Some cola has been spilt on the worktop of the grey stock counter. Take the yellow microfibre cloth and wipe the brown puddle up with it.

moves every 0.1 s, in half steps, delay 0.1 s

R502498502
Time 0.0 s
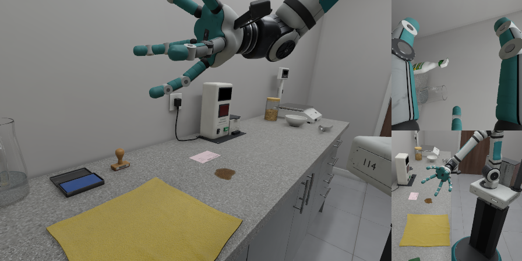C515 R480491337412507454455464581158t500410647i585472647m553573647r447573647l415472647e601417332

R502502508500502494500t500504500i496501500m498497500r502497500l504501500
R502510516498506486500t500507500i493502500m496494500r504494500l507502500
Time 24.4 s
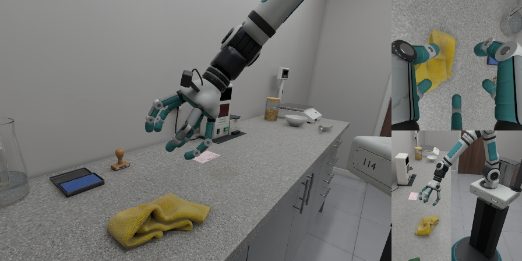C515 R485541365443581486487508599091t500447647i551483646m531543646r469543647l450484647e585420340

hold
hold
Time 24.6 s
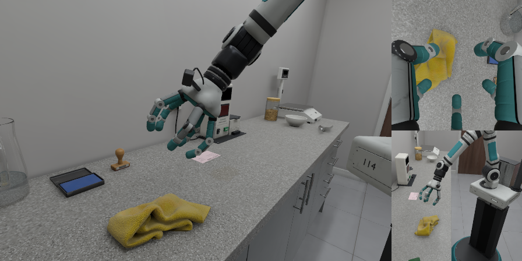C515 R485541365443581486487508599091t500447647i551483646m531543646r469543647l450484647e585419340

hold
hold
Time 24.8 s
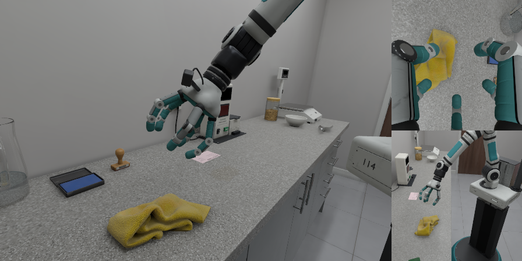C515 R485541365443581486487508599091t500447647i551483646m531543646r469543647l450484647e585419340

hold
R502498502
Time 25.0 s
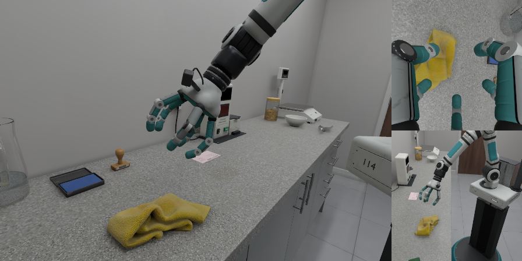C515 R485541365443581486487508599091t500447647i551483646m531543646r469543647l450484647e585419340

hold
hold
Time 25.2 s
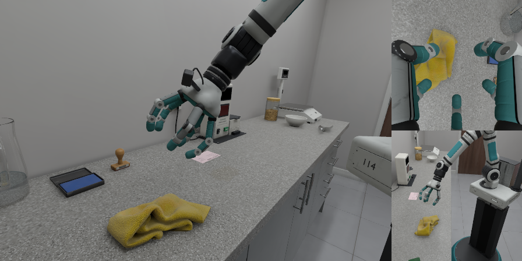C515 R485541365443581486487508599091t500447647i551483646m531543646r469543647l450484647e585419340

hold
R508482504500500498500
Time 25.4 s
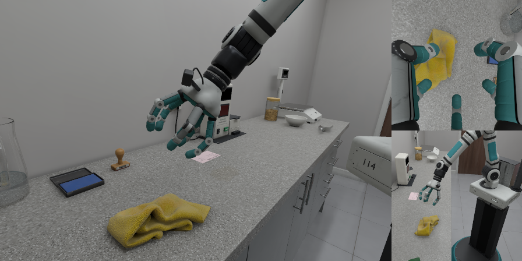C515 R485541365443581486487508599091t500447647i551483646m531543646r469543647l450484647e585419340

R514466506
R518458505502500498500
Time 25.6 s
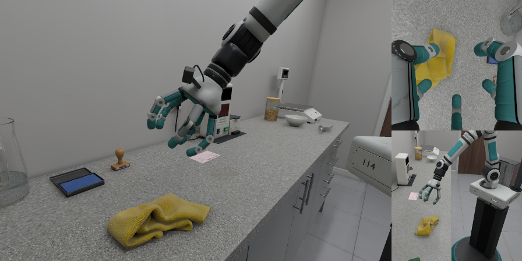C515 R486538366444581486487508599091t500447647i551483646m531543646r469543647l450484647e586419339

R518460505502500496500
R518460505
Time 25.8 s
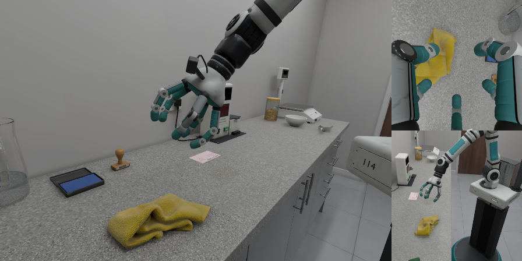C515 R488534366444582486487508599091t500447647i551483646m531543646r469543647l450483647e590418338

R516464506500500498500
R510478502500500498500
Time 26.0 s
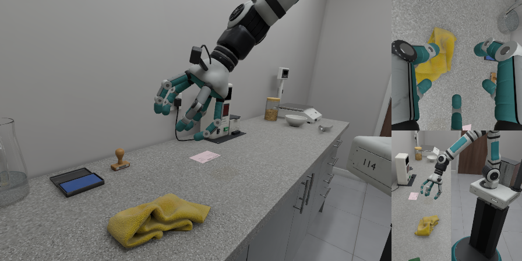C515 R489530367445582486487508599091t500447647i551483646m531543646r469543647l450483647e594417336

hold
R500498500
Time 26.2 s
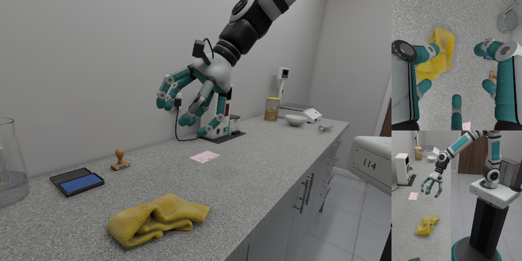C515 R490528367446583486487508599091t500447647i551483646m531543646r469543647l450483647e596417335

hold
hold
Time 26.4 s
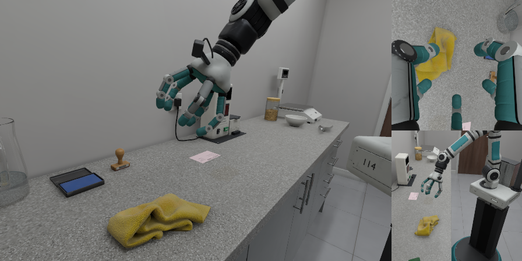C515 R490528367446583486487508599091t500447647i551483646m531543646r469543647l450483647e596417335

hold
hold
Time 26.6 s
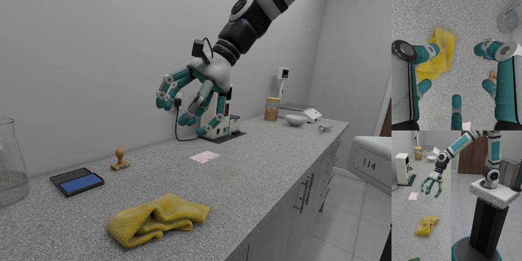C515 R490528367446583486487508599091t500447647i551483646m531543646r469543647l450483647e596417335

hold
hold
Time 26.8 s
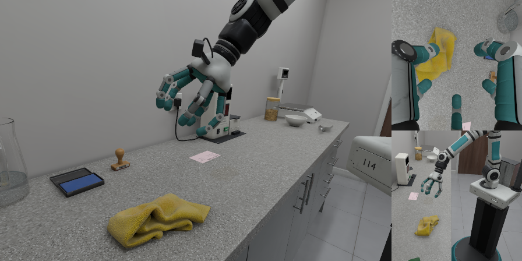C515 R490528367446583486487508599091t500447647i551483646m531543646r469543647l450483647e596417335

hold
hold
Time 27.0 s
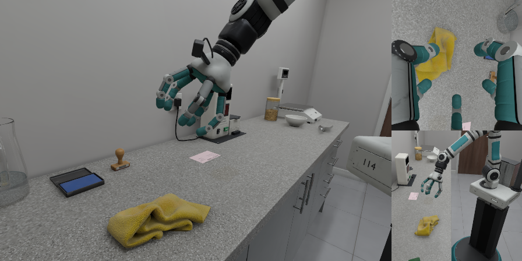C515 R490528367446583486487508599091t500447647i551483646m531543646r469543647l450483647e596417335

hold
hold
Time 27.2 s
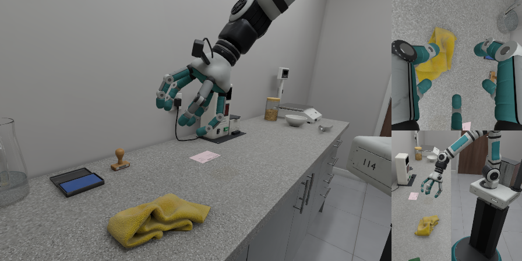C515 R490528367446583486487508599091t500447647i551483646m531543646r469543647l450483647e596417335

hold
hold
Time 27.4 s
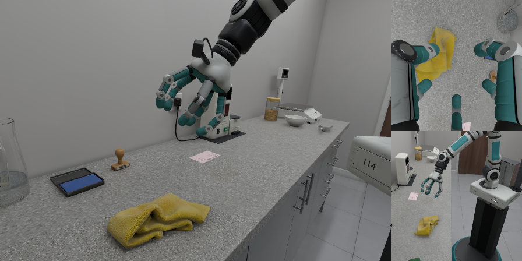C515 R490528367446583486487508599091t500447647i551483646m531543646r469543647l450483647e596417335

hold
hold
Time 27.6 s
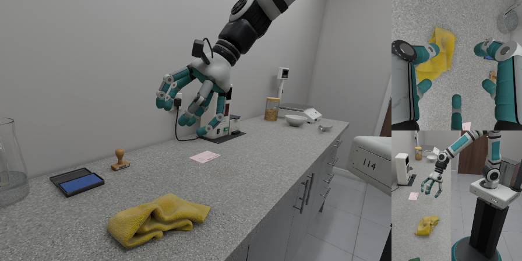C515 R490528367446583486487508599091t500447647i551483646m531543646r469543647l450483647e596417335

done
